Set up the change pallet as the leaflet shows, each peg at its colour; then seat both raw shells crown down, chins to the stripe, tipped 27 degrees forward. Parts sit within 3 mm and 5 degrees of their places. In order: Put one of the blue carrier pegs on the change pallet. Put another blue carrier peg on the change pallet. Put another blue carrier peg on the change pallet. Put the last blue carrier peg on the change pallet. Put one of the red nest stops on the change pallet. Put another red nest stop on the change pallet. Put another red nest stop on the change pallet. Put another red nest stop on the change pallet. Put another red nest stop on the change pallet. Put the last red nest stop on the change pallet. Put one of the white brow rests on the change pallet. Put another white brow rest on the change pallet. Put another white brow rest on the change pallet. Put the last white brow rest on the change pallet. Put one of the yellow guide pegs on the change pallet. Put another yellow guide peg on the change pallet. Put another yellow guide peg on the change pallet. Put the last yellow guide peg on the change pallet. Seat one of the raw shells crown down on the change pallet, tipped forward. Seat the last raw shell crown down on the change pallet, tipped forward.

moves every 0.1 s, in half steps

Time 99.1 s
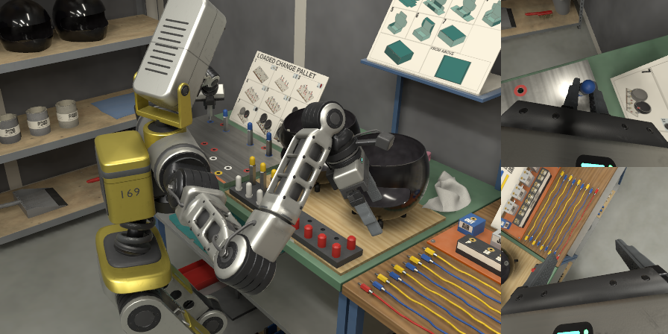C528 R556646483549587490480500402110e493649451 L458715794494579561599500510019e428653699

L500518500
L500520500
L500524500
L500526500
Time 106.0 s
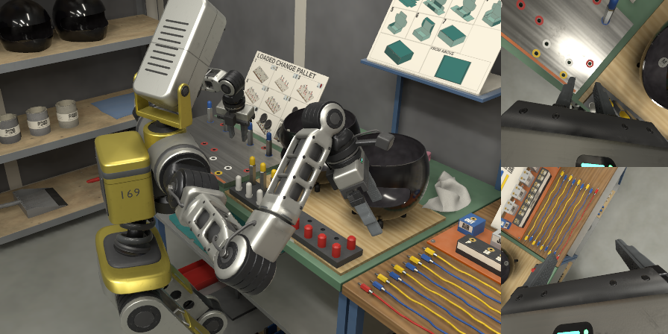C528 R556646483549587490480500402110e493649451 L489695675506596528588509453035e423647699

L544504387488516507500
L545506389488516504500
L545506389488516504500e611468479
L546508390487516505500e611472469
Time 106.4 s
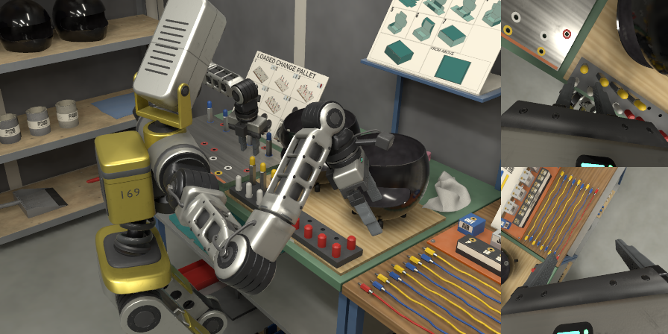C528 R556646483549587490480500402110e493649451 L498696651505598521581508443035e447641697

L549510391487516505500e609478460
L550514392488518504500
L550516392488518504500
L551518394488516504500
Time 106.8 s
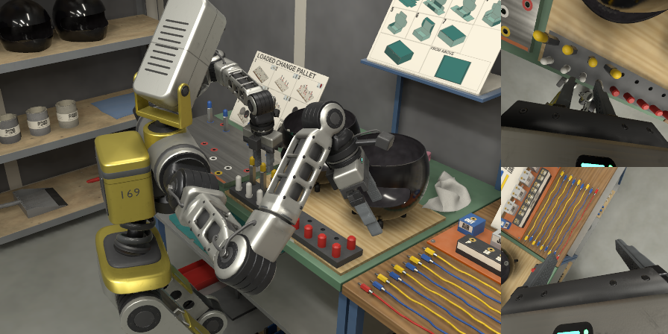C528 R556646483549587490480500402110e493649451 L508699629503599513573506432035e469637686

L554520394488516504500
L557526397488516504500
L556532400487516503500e573522428
L557540407487516503500e563528431
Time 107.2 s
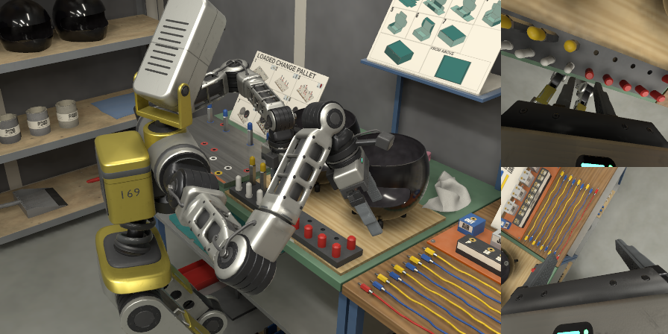C528 R556646483549587490480500402110e493649451 L519705607501600505565503424035e487641672

L555548414490516503500e554532432
L542552437491512502500
L527550463494508499500
L515532486
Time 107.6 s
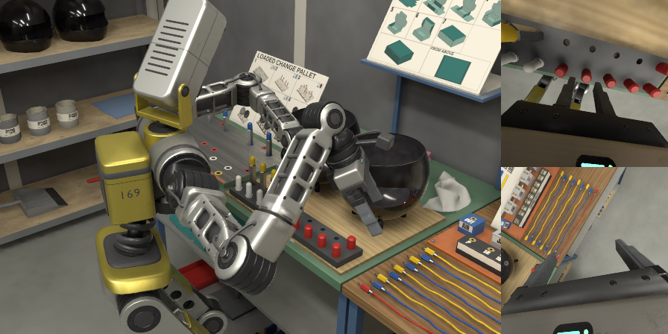C528 R556646483549587490480500402110e493649451 L527715596500600501559500419035e496648660

L506512495
hold
hold
hold
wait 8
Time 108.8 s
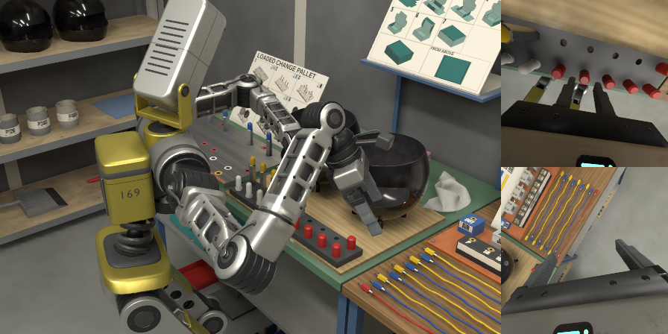C528 R556646483549587490480500402110e493649451 L527715596501600500559500419035e496649660

L500526500
L500548500
L498548501
L498532501
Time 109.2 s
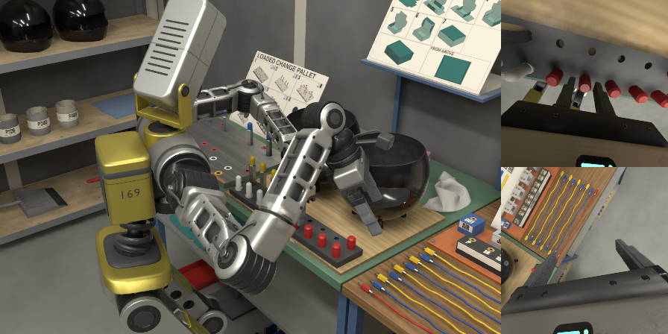C528 R556646483549587490480500402110e493649451 L527723596500600500559500419035e496653659

L500516500500500500500
hold
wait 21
L500500500500500500465
hold
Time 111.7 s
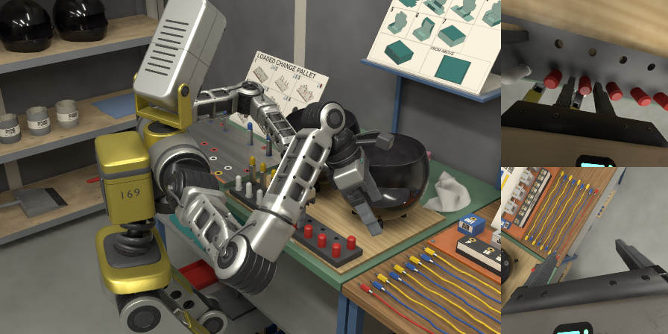C528 R556646483549587490480500402110e493649451 L527725596500600500559500419035e496654659

hold
hold
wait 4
L500474500
L497446502
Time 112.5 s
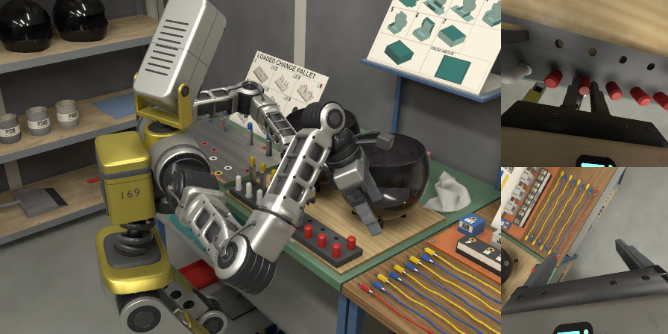C528 R556646483549587490480500402110e493649451 L527723596500600500559500419021e496653659

L485430517e486454521
L470430533e474454538
L454438554
L442450571
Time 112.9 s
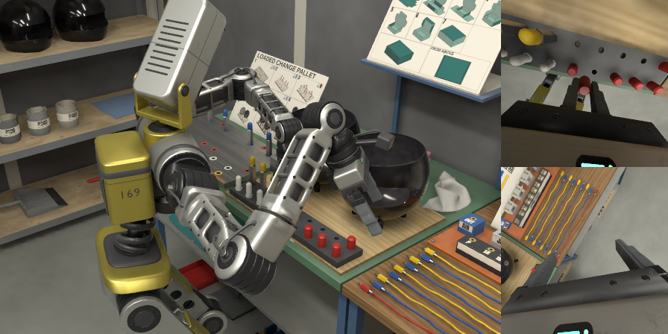C528 R556646483549587490480500402110e493649451 L521708603501600500559499419021e491644668

L439460584
L438468589
L438476592
L442482594e401494568
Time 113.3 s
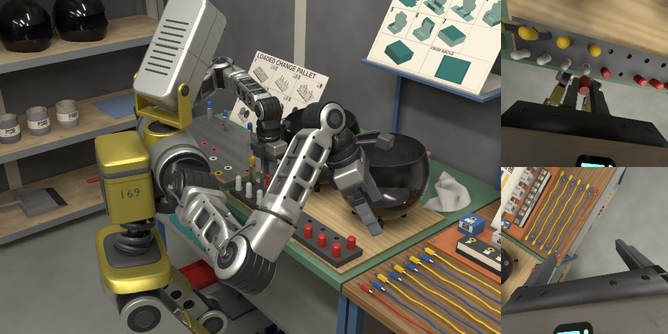C528 R556646483549587490480500402110e493649451 L508701621501600500559499419021e473642685

L443486596
L442488598
L444492600
L447496600
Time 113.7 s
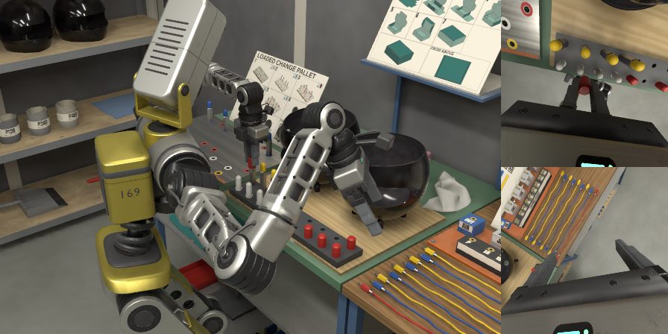C528 R556646483549587490480500402110e493649451 L496698642501600499559499419021e449644697

L449498601
L451500602
L452504604
L453506605
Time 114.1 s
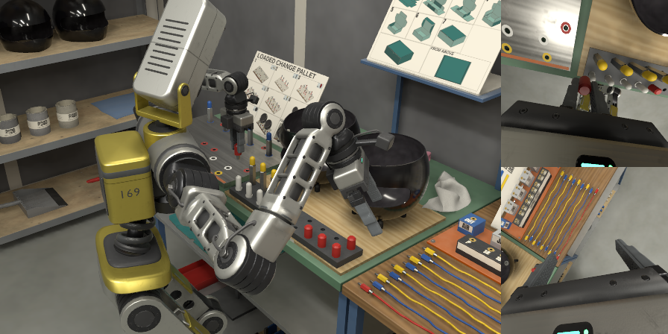C528 R556646483549587490480500402110e493649451 L487698661501600499559499419021e423649699

L455508604
L456512606
L457514605
L460518605e446516479
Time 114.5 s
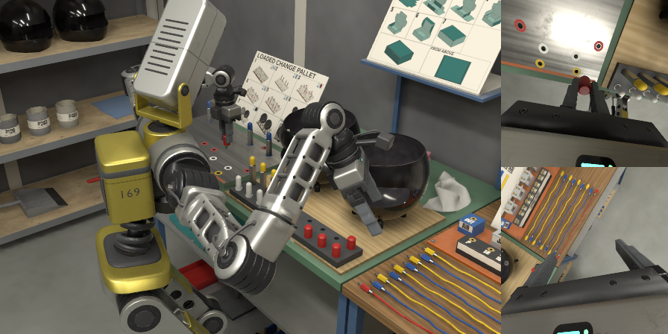C528 R556646483549587490480500402110e493649451 L477701686500600499559499419021e405653695

L463520605e462516481
L465524604
L467530604
L469538603
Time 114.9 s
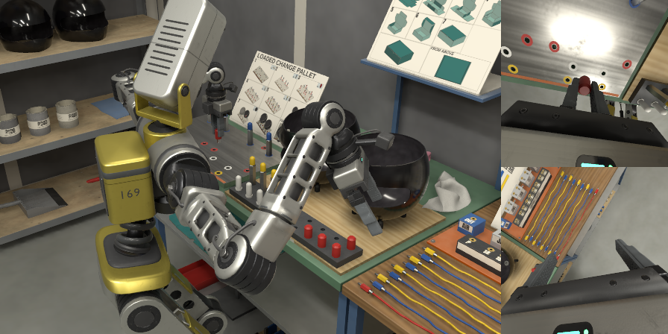C528 R556646483549587490480500402110e493649451 L469706708500600499559499419021e399655692

L475546598
L479554587
L488554563
L496548537
